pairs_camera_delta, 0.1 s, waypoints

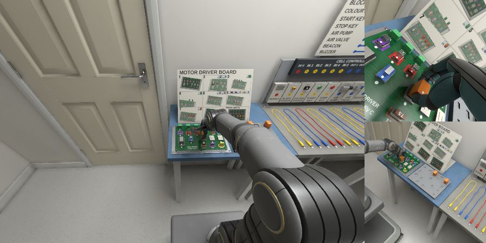R 106 60 671, -1 74 67, -1 -67 74, 22, tips 13 22 104, 21 56 105, 5 57 104. Base. Camera 549, 0 -74 -67

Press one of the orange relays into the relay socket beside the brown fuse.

position x=+1 y=+10 z=+7 rotation rx=-0.4 ry=+0.0 rz=+0.0 grip=-15 thumb thumb_x=+3 thumb_y=+28 thumb_z=-11 index index_x=-3 index_y=-16 index_z=-6 middle middle_x=+0 middle_y=-14 middle_z=-5 | base forward=+0 left=+0 turn_left=+0.0
